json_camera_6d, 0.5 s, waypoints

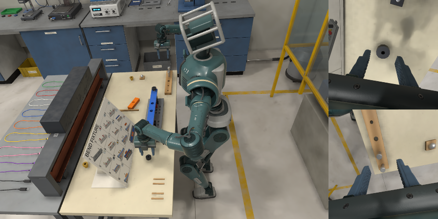R -4 -384 1733, 10 74 67, -99 3 11, 54. L -91 239 1309, 9 74 67, 99 -3 -10, 51. Base. Camera 1099, -9 -74 -67
{"right": {"position": [-0.004, -0.384, 1.733], "rotation": [-0.060, 0.677, -0.734, -0.994, 0.030, 0.109], "gripper": 0.054}, "left": {"position": [-0.091, 0.239, 1.309], "rotation": [0.052, -0.676, 0.735, 0.995, -0.029, -0.097], "gripper": 0.051}, "base": [0.000, 0.000, 0.000]}

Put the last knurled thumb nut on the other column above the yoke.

{"right": {"position": [-0.004, -0.384, 1.733], "rotation": [-0.060, 0.677, -0.734, -0.994, 0.030, 0.109], "gripper": 0.054}, "left": {"position": [-0.088, 0.266, 1.333], "rotation": [0.061, -0.676, 0.734, 0.994, -0.023, -0.103], "gripper": 0.051}, "base": [0.000, 0.000, 0.000]}
